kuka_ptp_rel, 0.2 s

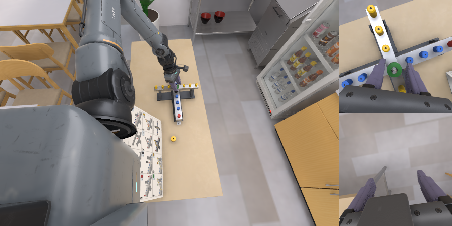R joints 9 -2 1 97 -21 -95 20, 520 -214 964, 21 0 -98, 0 -100 0, 94. L joints 16 106 -76 105 -11 11 -116, 256 581 975, 29 -17 -94, -51 -86 0, 44. Torso joints 581. Base. Head 85 65. Camera 165 61 1692, 4 43 -90, 100 -9 0

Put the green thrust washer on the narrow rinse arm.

L: PTP_REL {A1 0.02, A2 0.12, A3 0.04, A4 0.01, A5 -0.04, A6 0.10, A7 0.02}
